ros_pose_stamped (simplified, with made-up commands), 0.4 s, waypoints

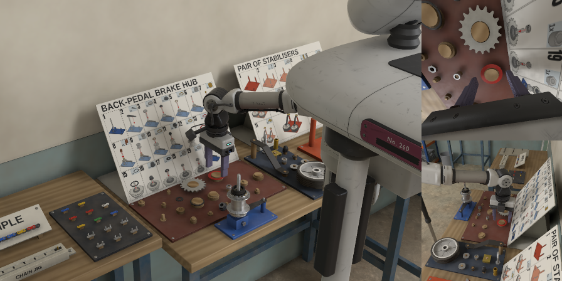R 835 -74 38, 0 -1 -100, 100 9 0, 63. Camera -442 791 948, 74 -49 -47, -55 -84 1
pose: {position: {x: 0.8346, y: -0.0741, z: 0.0381}, orientation: {x: 0.675, y: 0.738, z: -0.002, w: 0.002}}
gripper: {position: 0.0626}

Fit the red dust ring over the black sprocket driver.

pose: {position: {x: 0.8345, y: -0.0744, z: 0.0199}, orientation: {x: 0.675, y: 0.738, z: -0.002, w: -0.001}}
